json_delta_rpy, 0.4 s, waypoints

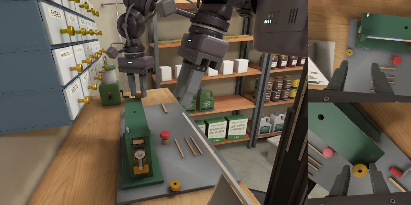R 574 -56 186, 0 0 -100, 74 -67 0, 33. L 491 168 245, 34 -4 -94, 0 -100 4, 40. Base. Camera 596 495 371, -12 -92 -38, -99 16 -7

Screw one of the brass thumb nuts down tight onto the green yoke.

{"right": {"position": {"x": -0.4, "y": 0.9, "z": 0.6}, "rotation": {"roll": -0.3, "pitch": -0.2, "yaw": 47.4}}, "left": {"position": {"x": 0.2, "y": 0.0, "z": 0.1}}, "base": {"forward": 0.1, "left": -0.1, "turn_left": 0.0}}
